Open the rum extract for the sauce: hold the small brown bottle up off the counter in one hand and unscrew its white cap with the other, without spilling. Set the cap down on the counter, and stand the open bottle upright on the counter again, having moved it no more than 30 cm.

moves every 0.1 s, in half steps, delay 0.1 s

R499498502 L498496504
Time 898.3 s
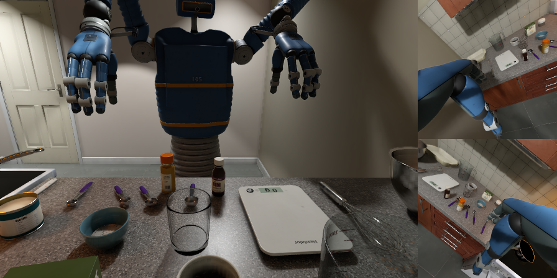C518 R417521414500600500518500402153t526483696i537667699m507668700r478668694e392369513 L570512451500600500482500598153t527517696i537333698m507332700r478331694e623391561

L499496502
Ri501500500m501500500r500484502
R499496502i503500500m502500500r500434490
R498496504i504500500m503500500r502406454
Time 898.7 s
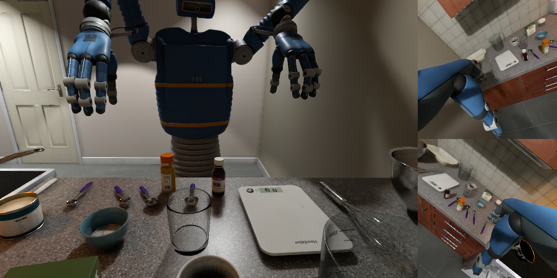C518 R417521414500600500518500402153t526483696i537667699m507668700r478666694e392369513 L570512451500600500482500598153t527517696i537333698m507332700r478331694e623391561

Rm503500500r504418416
Ri502501500r504461425
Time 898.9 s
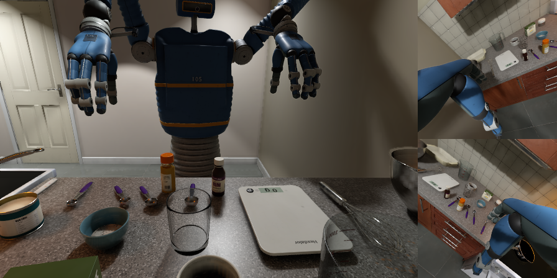C518 R417521414500600500518500402153t526483696i540667699m509668700r478603683e393369513 L570512451500600500482500598153t527517696i537333698m507332700r478331694e623391561

hold
Rr500500488
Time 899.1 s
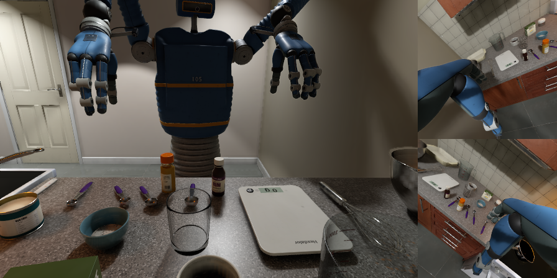C518 R417520414500600500518500402153t526483696i541667698m511668700r481564619e392368513 L570512451500600500482500598153t527517696i537333698m507332700r478331694e623391561

Rr500500497
hold
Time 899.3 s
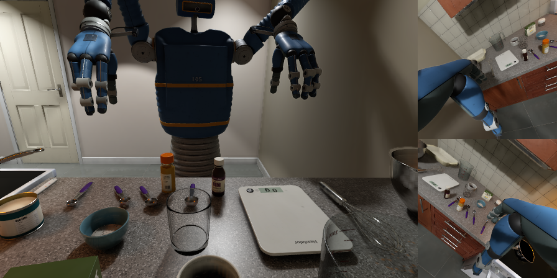C518 R417520414500600500518500402153t526482696i542668698m511668700r482564608e392368513 L570512451500600500481500598153t527517696i537333698m507332700r478331694e623391561

Li502500500m501500500r500517502
Li503500500m502500500r500566490
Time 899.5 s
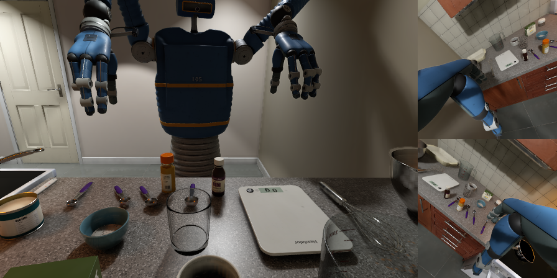C518 R417521414500600500519500402153t526482696i542668698m511668700r482564607e392369513 L570512451500600500481500598153t527517696i537333698m507332700r478332694e623391561

Li504500500m503500500r502594454
Lm503500500r504581417
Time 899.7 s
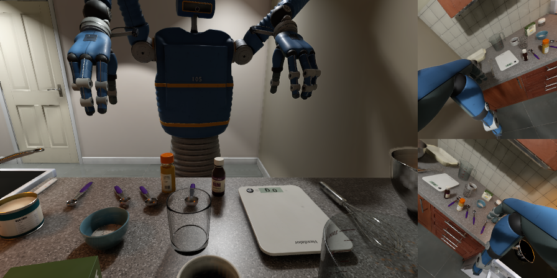C518 R417521414500600500519500402153t526482696i542668698m511668700r482564607e392369513 L570512451500600500481500598153t527517696i539333699m508332700r478375692e623391561

Lr504539425
hold
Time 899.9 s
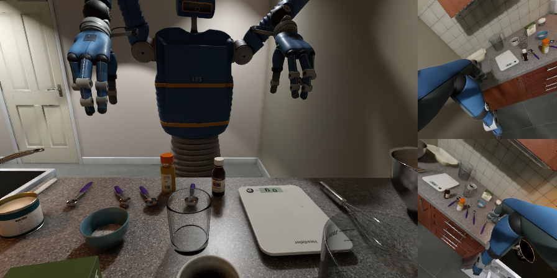C518 R417520414500600500519500402153t526482696i542668698m511668700r482564607e392369513 L570512451500600500481500598153t527517696i541333699m510332700r481434631e623391561

Lr500500488
Rt500501500i500496501m500499500 Lt500499500i500502501m500501500r500500497
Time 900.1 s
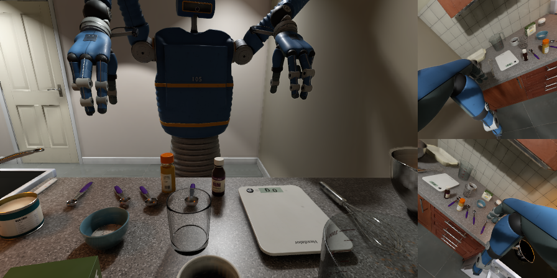C518 R417520414500600500519500402153t526482696i542668698m511668700r482564607e392368513 L570512451500600500481500598153t527518696i541333699m511332700r482436608e623391561

R506496497500502500500t500509502i500488501m500491500 L492500493498498504500t500491502i500513501m500509500
R516496488500506500500t500513502i500486501m500488500 L481504480494494511500t500487502i500515501m500512500
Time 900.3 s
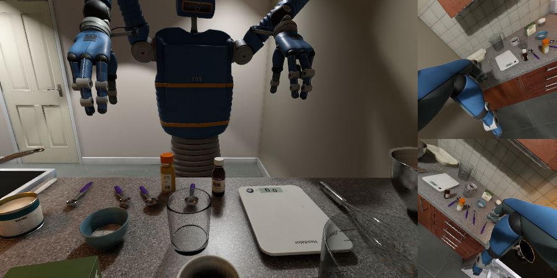C518 R417520414500600500519500402153t526482696i542665699m511667700r482564607e392368513 L570512451500600500481500598153t527518696i541334699m511333700r482436607e623391561

R532496474500512500500t500514502i500488500m500488500 L464512457488488518500t500486502i501512500m500512500
R547496460500518500500i500489500m500488500 L447520434483480527500i501510499m500512500
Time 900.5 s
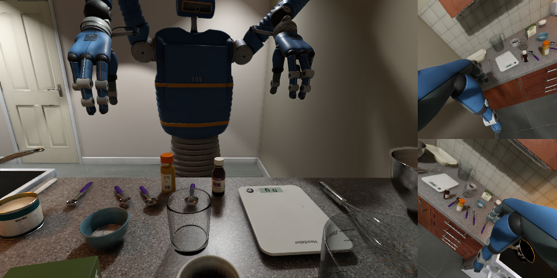C518 R418520414500600500517500401139t526491698i542654700m511658700r482564607e394369513 L569513449498600499480501598138t527509698i541347700m511342700r482436607e623391560

R560496449500524500500t500505500i500489500m500488500 L435526419479476534500t500495500i500511500m500512500
R568494444499526502500i500489500m500488500 L427530409476474539500i500512500m500512500e516580408
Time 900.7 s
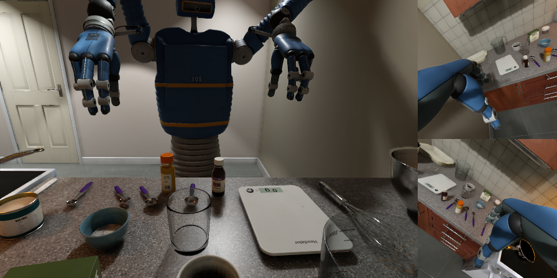C518 R421520410500600501512501401125t527499701i541648700m511651700r482564607e400369511 L565514444491599494475503597124t527501701i542353700m511349699r482436607e623393557

R570492443497526501500t500502498i500489500m500488500 L423532408474472543500t500498498i500513500m500512500e521598407
R572492444497526501500t500508499i500489500m500488500 L420534408474472543500t500492499i500512500m500512500e523612403
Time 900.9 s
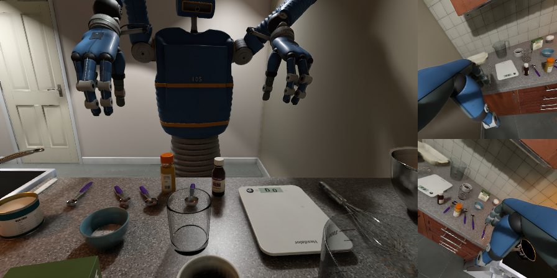C518 R426520406500600501505501400117t527499698i541641700m511644700r482564607e410370510 L559517436483598488468506595117t527501698i542360700m511357700r482436607e624397550

R570492443497526501500t500511500i500488500m500488500 L422536409473472545500t500489500i500512500m500512500
R569494444497526501500t500511500i500490500m501488500 L420538408471472544500t500489500i500505500m500512500
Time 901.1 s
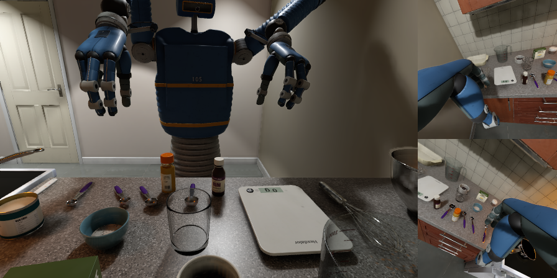C518 R432520401500600501498501400105t527504698i541633700m511636700r482564607e422372509 L553520428474595481460507591103t527496698i542368700m511364700r482436607e625404544

R568494442497526501500t500511500i500495500m501495500 L420542408471472544500t500489500i500505500m500505500
R570496443497526501500t500511500i500497500m500495500 L419546407471472544500t500489500m500505500
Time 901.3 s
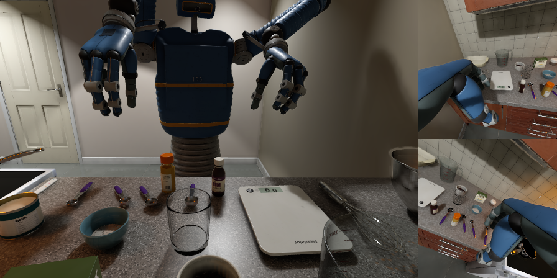C518 R436519398500600501493501400094t527509698i541628700m511630700r482564607e433375508 L548522423467591475454508589094t527491698i542372700m511370700r482436607e626412537

R568494442497526501500t500511500 L418548409473472545500t500489500
R570494443497526501500t500502500i500497500e621580484 L417552411473472545500t500498500i500502500m500503500r500500499
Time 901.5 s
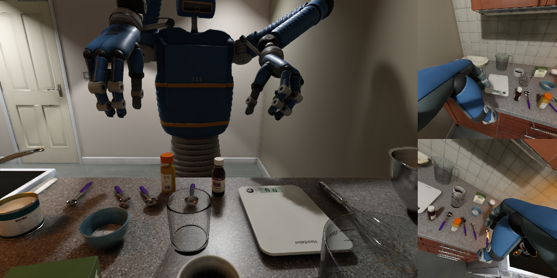C518 R443519392500600501484501401083t527518698i541626700m511627700r482564607e443379508 L540526413459584464445509583083t527482698i542374700m511373700r482436607e626421530

R569494444497524501500t500512499i500493499m500492498r500501496e588572477 L420556413473472545500t500488499i500507499m500508498r500499496
R569494444497524501500t500500499i500499500m500499500r500500499e556562469 L421560415472472542500t500499500i500501500m500501500r500500499
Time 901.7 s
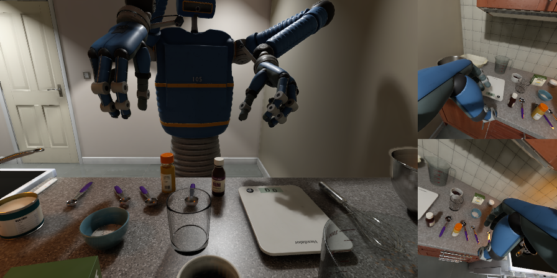C518 R448519388500600502477501403079t527520698i541624700m511626700r482564607e453384508 L534529405453577456439507579078t527480698i542375700m511375700r482436606e624431522

R567494445497524501500t500512499i500496499m500495499r500500498e531556460 L423564419472472542500t500487499i500505500m500505499r500500498
R564492442496526500500t500498500i500504500m500504501r500500502e519556453 L422572421472472542500t500502500i500496500m501496501r500500502
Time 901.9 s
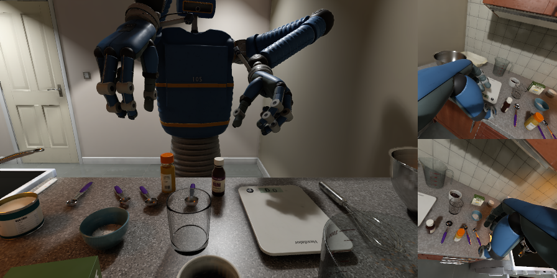C518 R454519384500600502471502404071t527525697i541622700m511622699r482565605e459389507 L529534398449568448433506574070t527475698i542378699m511378699r482435605e622442515

R560492444496524500500r500500502e511556451 L427574426477474538500i500497500r500500502
R557492449496522500500e507556449 L436572433483482527500m500496501
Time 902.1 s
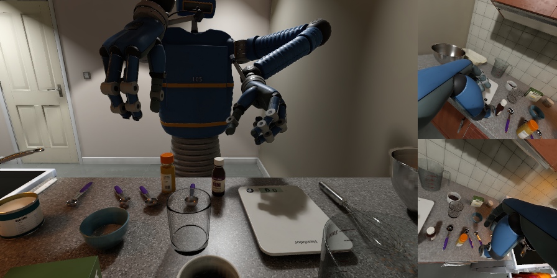C518 R459519379499600501464501407069t527527697i541622699m511623699r482565605e461392505 L523539391446559440427503568068t527472698i542378699m511378699r482435605e618453509

R548494458496518498500e504550452 L447562446
R538494468496514498500e501544457 L460550460493494508500
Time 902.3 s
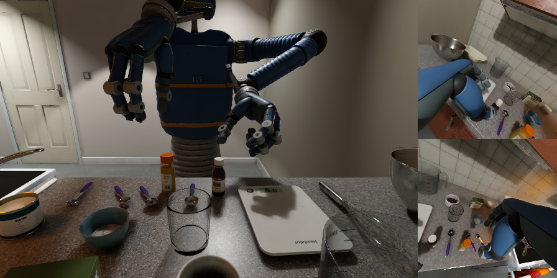C518 R463519375499600501458501409074t527525698i541625699m511625699r482565607e462395503 L518544385445553435424500565074t527475698i542375699m511375700r482435607e612463504

R525494479498510499500 L472534476
L483520489
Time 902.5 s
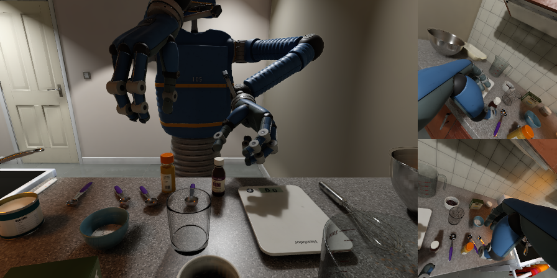C518 R466518372499600501455500411075t527524698i541625699m511625699r482565607e462398501 L515548382445550434423500564075t527476698i542375700m511375700r482435607e608469502

hold
L496500500
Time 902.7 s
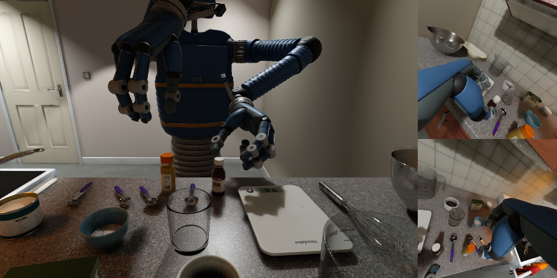C518 R468518371499600501453500412075t527524698i541625699m511625699r482565607e463399500 L514550381445550433423500563075t527476698i542375700m511375700r482435607e606471500

hold
hold
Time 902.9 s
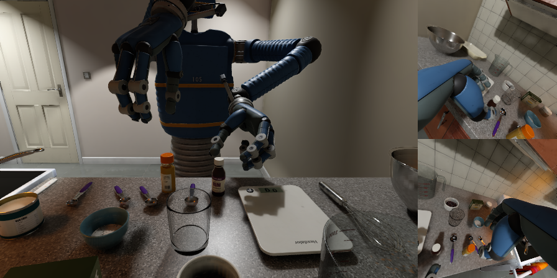C518 R468518371499600500453500412075t527524698i541625699m511625699r482565607e463399499 L514550381445550433422500563075t527476698i542375700m511375700r482435607e606472500

hold
hold
R498496504 L496494503
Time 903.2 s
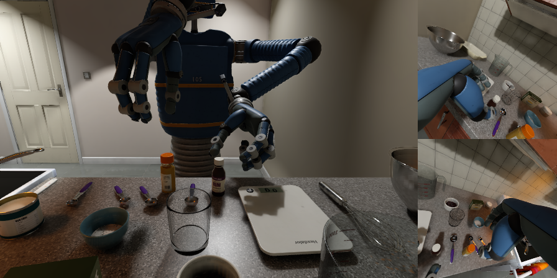C518 R468518371499600500453500412075t527524698i541625699m511625699r482565607e463399499 L514550381445550433422500563075t527476698i542375700m511375700r482435607e605472500

hold
R497494505
hold
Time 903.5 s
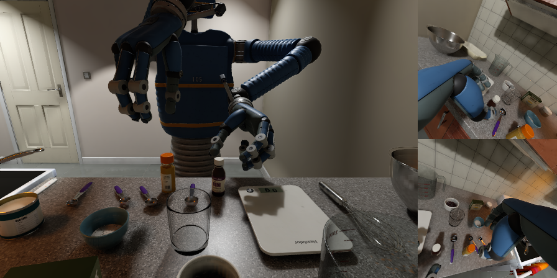C518 R468518371499600500453500412075t527524698i541625699m511625699r482565607e463399499 L514550381445550433422500563075t527476698i542375700m511375700r482435607e605472500

R496496503
hold
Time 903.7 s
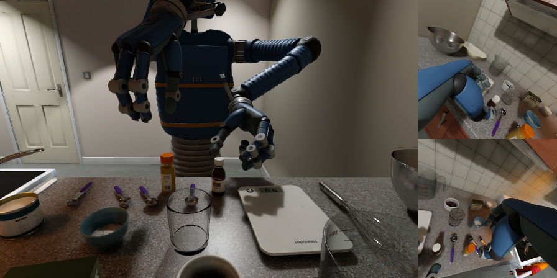C518 R468518372499600500453500412075t527524698i541625699m511625699r482565607e463399500 L514550381445550433422500563075t527476698i542375700m511375700r482435607e605471500

hold
L494504499t500495500i500504500m500504500
L489512494t500494500i500505500m500505500
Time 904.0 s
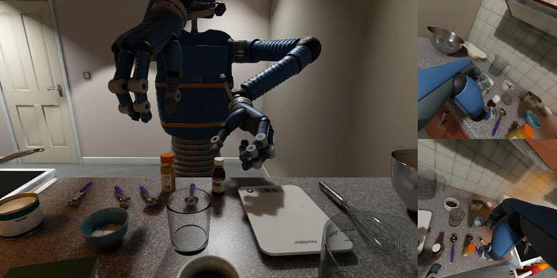C518 R468518371499600500453500412075t527524698i541625699m511625699r482565607e463399499 L514550381445550433422500563075t527476698i542375700m511375700r482435607e605471500

L482524488m500505500
L476532482t500496500i500505500m500505500
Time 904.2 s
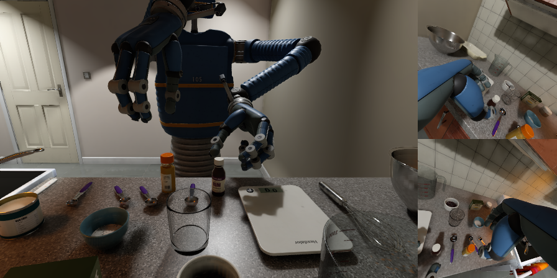C518 R468518371499600500453500412075t527524698i541625699m511625699r482565607e463399499 L513550380445550433423500563068t527472698i542378700m511378700r482435607e605472500

L473538478t500497500i500505500m500505500
L471540477t500497500m500505500
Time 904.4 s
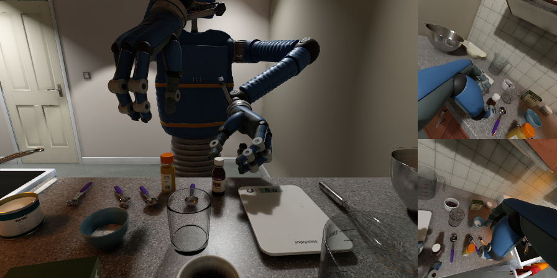C518 R468518371499600500453500412075t527524698i541625699m511625699r482565607e463399499 L512552380445550433423500563065t527470698i542380700m511380700r482435607e603474499

L476538478t499497500i500504500m500505500
L478534481t499496500i500504500m500505500
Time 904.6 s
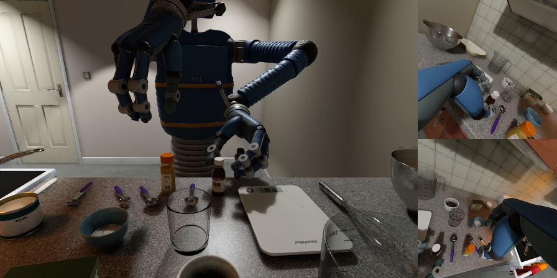C518 R468518371499600500453500412075t527524698i541625699m511625699r482565607e463399500 L510556377445550433423500563058t527468698i542384700m511384700r482435607e600476497

L483526486i500504500m500505500
L488518489t500496500i500504500m500505500e476530494
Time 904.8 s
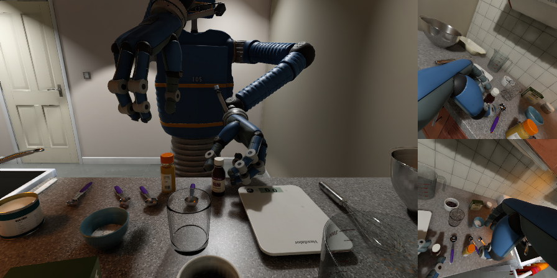C518 R468518371499600500453500412075t527524698i541625699m511625699r482565607e463399500 L508559375445550433423500563054t526467698i542386700m511387700r482435607e597478496

L489510494t500496500i500504500m500505500e481520494
Lt500496500i500504500m500505500e489518499
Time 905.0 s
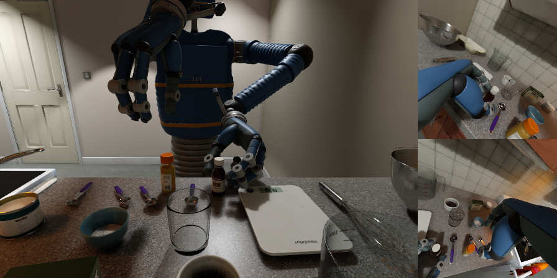C518 R468518371499600500453500412075t527524698i541625699m511625699r482565607e463399500 L507561374445550433423500563050t526465698i542388700m511389700r482435607e596480495

Lt500496500i500504500m500505500
L499498502t500496500i500504500m500505500
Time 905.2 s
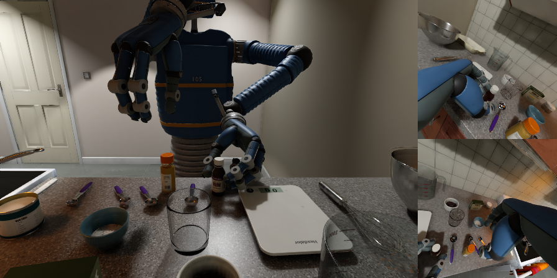C518 R468518371499600500453500412075t527524698i541625699m511625699r482565607e463399500 L507562374445550433423500563044t526462698i542391700m511393700r482435607e595481495

Lt500496500i500504500m500505500
Lt500495500i500504500m500505500
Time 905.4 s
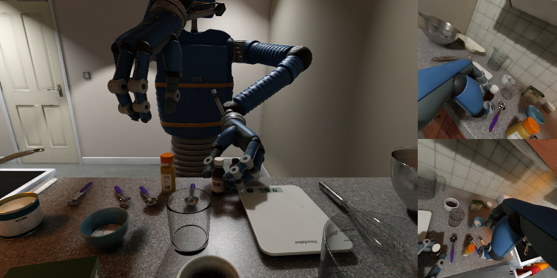C518 R468518371499600500453500412075t527524698i541625699m511625699r482565607e463399499 L507562373445550433423500563039t526460698i542394700m511396700r482435607e595481495

Lt500495500i500504500m500505500
Lt500495500i500504500m500505500
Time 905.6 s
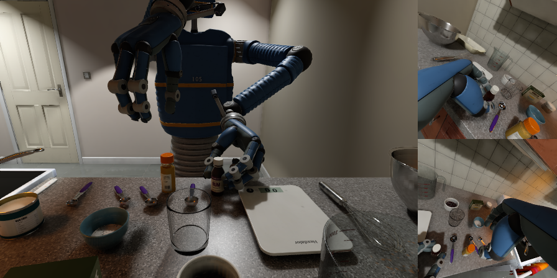C518 R468518371499600500453500412075t527524698i541625699m511625699r482565607e463399499 L507562373445550433422500563034t527458698i542396700m511399700r482435607e595481495

Lt500501500i500504500m500500499
Li500504500
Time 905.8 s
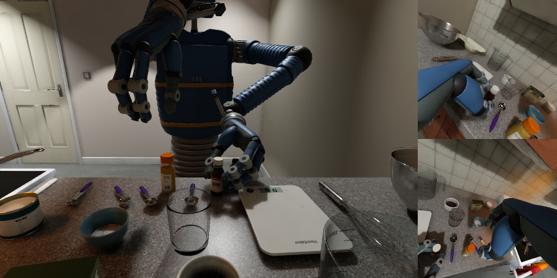C518 R468518371499600500453500412075t527524698i541625699m511625699r482565607e463399499 L507562373445550433422500563031t527456698i542398700m511400700r482435607e595481495

Li500505500
Lt500497500i500499500
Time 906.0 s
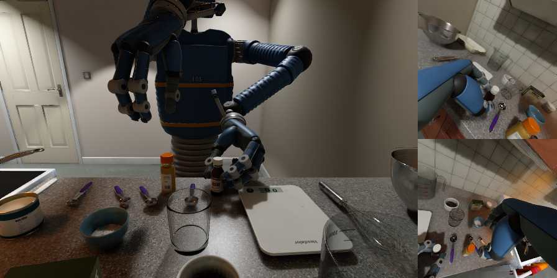C518 R468518371499600500453500412075t527524698i541625699m511625699r482565607e463399499 L507562373445550433422500563031t527458698i542400700m511400699r482435607e595481495

Lt501484497i499504498m500506498r500500498
Lt502472493i498510496m500512496r500500495
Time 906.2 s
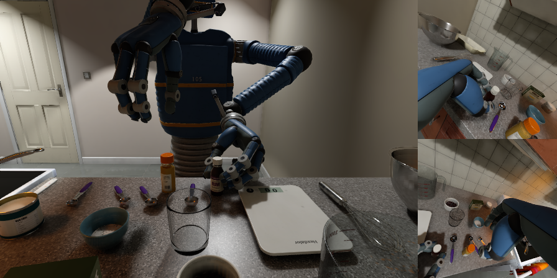C518 R468518371499600500453500412075t527524698i541625699m511625699r482565607e463399499 L507562373445550433422500563031t527458698i542402700m511400699r482435607e595481495

Lt503465489i498517495m499516494
Lr500500495
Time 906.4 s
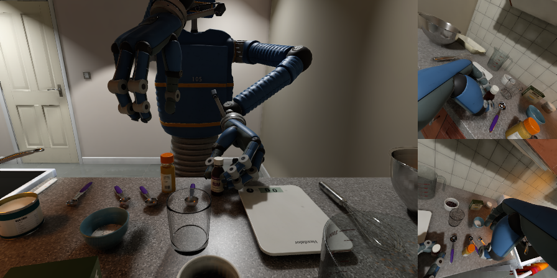C518 R468518371499600500453500412075t527524698i541625699m511625699r482565607e463399499 L507562373445550433422500563027t527454698i541401699m511401699r482435605e595481495

Lm499517493r500500495
R501498503t500505500i500497500m500496500 Li497517494
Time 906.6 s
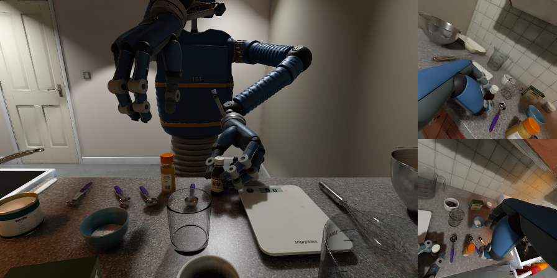C518 R468518371499600500453500412075t527524698i541625699m511625699r482565607e463399499 L507562373445550433422500563026t527453698i542401700m511401699r482435601e595481495

R511500504498502499500t500512500i500489500m500488500e496522477 L499490502r500499496
R528506504497506501500t500512500m500488500e497528476 L498480504r500499496
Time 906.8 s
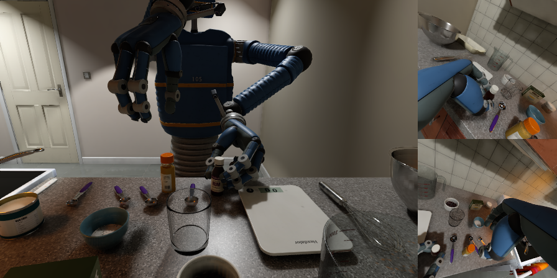C518 R468518371499600500453500412074t527525698i541624699m511625699r482565607e463399499 L507562373445550433422500563026t527453698i542402700m511401699r482435598e595481495

R548514504496510503500t500510500i500489500m500489500e501538469 L498468504500494500500
R567520503496514503500t500502500i500496500m500495500e505548462 L497458505500488500500t503467489r500499496
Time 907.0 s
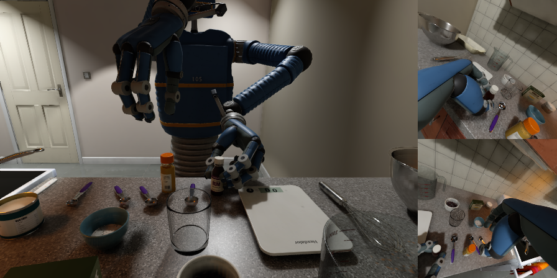C518 R468518371500600500453500412061t527531698i541618699m511618700r482565607e463399499 L507562373445550433422500563026t527454698i542402699m511401699r482435597e595481495

R580524503494516503500t500501500i500497500e506556455 L495464504500480500500
R587526504494518503500t500502500e506564451 L494476503500476500500r500499497
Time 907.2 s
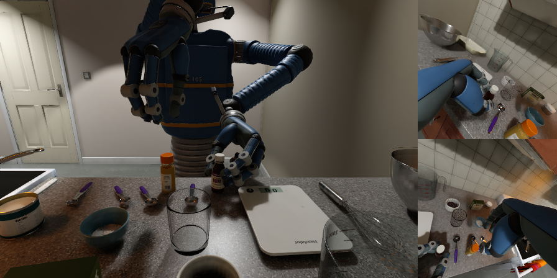C518 R473520371499600499450498414048t527537698i541612699m511611700r482565607e463401498 L507559374447550432421500561026t527454698i542402699m511401699r482434594e595480495

R588526502494518503500t500499500i500501500e506572448 L494492503501474498500r500498498
R588526502494518503500t500506499i500497500m500496499r500500498e507580447 L493500505498474499500
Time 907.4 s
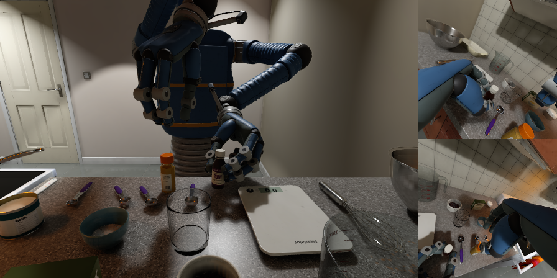C518 R478521371498600498447497415048t527537698i541611699m511611700r482565607e465404496 L507557374449550430419499558026t527453698i542402699m511401699r482433592e593479494

R589524501494518503500t500502500i500499500m501500500r500500499e506590444 L493488505498472499500
R589524503495516502500t500507499i500498500m500497499r500500498e505596441 L493472505498474499500
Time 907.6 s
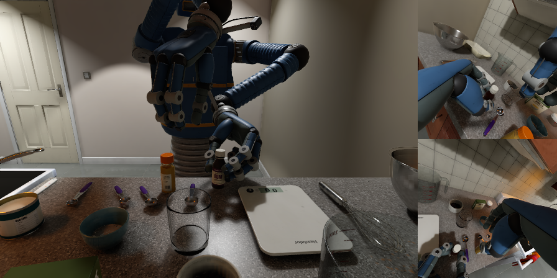C518 R487524371496600496441494419047t527538698i541611699m511610699r482565606e466408494 L507557374456550426414500551026t527453698i542402699m511401699r482432591e589480493

R582522504495516502500t500499501i500501501m500502501r500500501e506600444 L492460502500474500500
R572516505496514500500i500501500e504598447 L494458503501478498500
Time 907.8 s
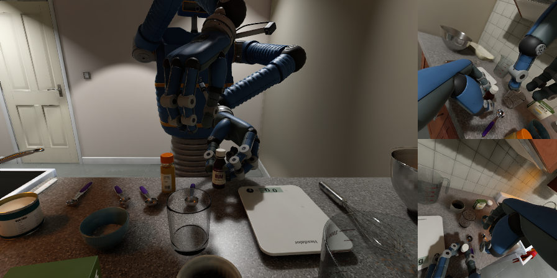C518 R492526371494600495438492422043t527540697i541610699m511609699r482565605e467414491 L507557374460550423411500546026t527453698i542402699m511401699r482432591e586481491

R555510503496510500500e502588455 L494464503500482500500
R541502504498508499500m500501500e500576463 L494470503500486500500
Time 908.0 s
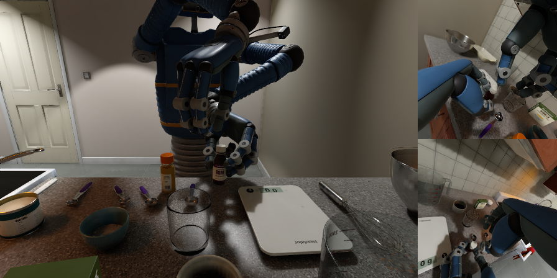C518 R500528371493600493434490425044t527540698i541610700m511610700r482565606e468419488 L507553374466550420408500539026t527453698i542402699m511401699r482432591e583480490

R523498504
R510496503
